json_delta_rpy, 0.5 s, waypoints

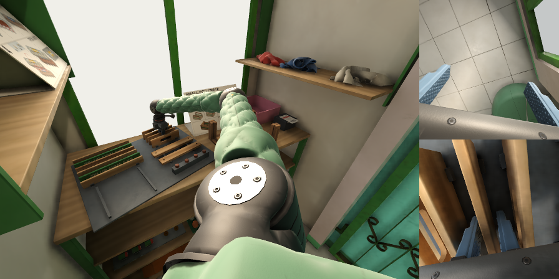R 671 -893 31, 0 0 -100, -86 50 0, 23. L 457 466 51, 6 17 -98, 25 -96 -15, 110. Base. Head -72 34. Camera 86 -86 660, 26 -78 -56, -95 -31 0

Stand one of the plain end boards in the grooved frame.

{"right": {"position": {"x": 0.3, "y": -0.1, "z": 0.0}, "grip": 0.00}, "left": {"position": {"x": 0.1, "y": -0.1, "z": 0.0}}}
